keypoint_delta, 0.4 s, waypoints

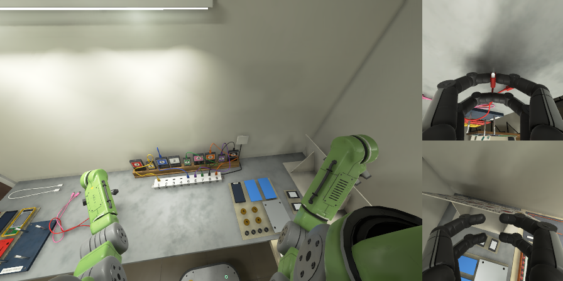R 537 480 327, 59 76 26, 40 0 -92, 21, tips 19 -18 131, 18 18 130, -18 18 131, -18 -18 130. L -590 782 262, -31 91 -26, 63 0 -78, 3, tips 18 10 130, 18 -9 130, -18 -5 129, -18 5 129. Base. Camera 806, 0 69 72, 100 0 0

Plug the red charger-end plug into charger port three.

R500500500498500504502500496t500500500i500500500m500500500r500499500 L500517501498499502503500495t500490493i500519487m500516489r500484489 B500500500
